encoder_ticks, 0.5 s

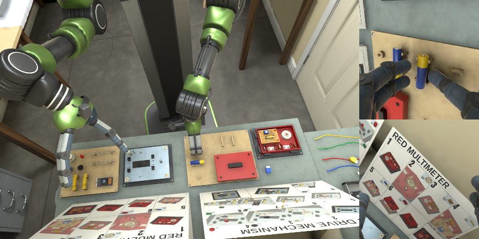R joints 14 -7 125 40 -105 28, 523 -215 356, 78 15 -61, 51 -72 48, 126, tips 0 -75 146, 12 74 147, -12 74 147. L joints -34 -1 74 4 -81 25, 418 25 32, 49 -6 -87, -86 11 -50, 22, tips 0 20 146, 12 -19 147, -12 -19 147. Torso joints 843. Base. Camera 731 -19 845, -48 1 -88, 20 98 -10
2213,1969,3468,2506,857,2368,126,0,-75,146,12,74,147,-12,74,147,1667,2033,2886,2098,1122,2337,22,0,20,146,12,-19,147,-12,-19,147,843,0,0,2048

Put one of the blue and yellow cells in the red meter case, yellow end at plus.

2213,1969,3468,2506,857,2368,126,0,-75,146,12,74,147,-12,74,147,1667,2038,2868,2098,1134,2336,19,0,17,146,12,-17,147,-12,-16,147,843,0,0,2048
